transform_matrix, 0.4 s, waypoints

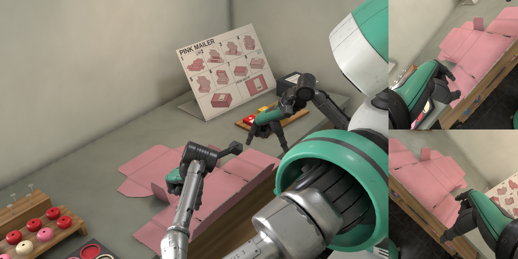R 411 -147 128, -1 1 -100, 97 26 0, 72, tips 15 -12 123, 15 105 124, 6 43 74, -10 41 66, -21 39 59. L 421 164 124, -1 0 -100, -95 32 1, 16, tips 15 -25 124, 15 -68 126, 7 -43 74, -10 -40 66, -21 -39 60. Base. Camera -194 723 808, 62 -60 -50, -73 -68 -9
right matrix: -0.256 0.967 -0.006 0.411 0.967 0.256 0.012 -0.147 0.013 -0.003 -1.000 0.128; gripper: 0.072; thumb: 0.015 -0.012 0.123; index: 0.015 0.105 0.124; middle: 0.006 0.043 0.074; ring: -0.010 0.041 0.066; little: -0.021 0.039 0.059
left matrix: -0.325 -0.946 -0.009 0.421 -0.946 0.325 0.003 0.164 0.000 0.009 -1.000 0.124; gripper: 0.016; thumb: 0.015 -0.025 0.124; index: 0.015 -0.068 0.126; middle: 0.007 -0.043 0.074; ring: -0.010 -0.040 0.066; little: -0.021 -0.039 0.060
base: 0.000 0.000 0.000

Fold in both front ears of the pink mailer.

right matrix: -0.165 0.986 -0.007 0.404 0.986 0.165 0.013 -0.155 0.014 -0.005 -1.000 0.098; gripper: 0.049; thumb: 0.015 0.003 0.125; index: 0.015 0.089 0.126; middle: 0.006 0.044 0.073; little: -0.022 0.039 0.059
left matrix: -0.178 -0.984 -0.008 0.403 -0.984 0.178 0.008 0.166 -0.006 0.009 -1.000 0.096; thumb: 0.015 -0.025 0.125; index: 0.015 -0.069 0.126; middle: 0.006 -0.043 0.075
